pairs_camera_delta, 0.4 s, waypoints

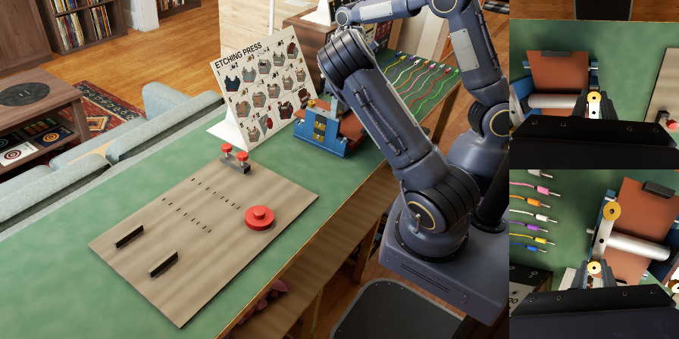R 287 -294 1343, -1 77 63, -32 60 -73, 22. L 249 -174 1196, -1 77 64, -69 46 -56, 22. Base. Camera 773, 1 -77 -64

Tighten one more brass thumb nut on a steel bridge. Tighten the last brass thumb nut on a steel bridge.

R: position x=-1 y=+1 z=+1 rotation rx=-0.1 ry=-0.7 rz=+0.0 grip=+11 | L: position x=-1 y=+1 z=+0 rotation rx=-0.1 ry=+0.0 rz=+0.0 grip=+15 | base forward=+0 left=+0 turn_left=+0.0
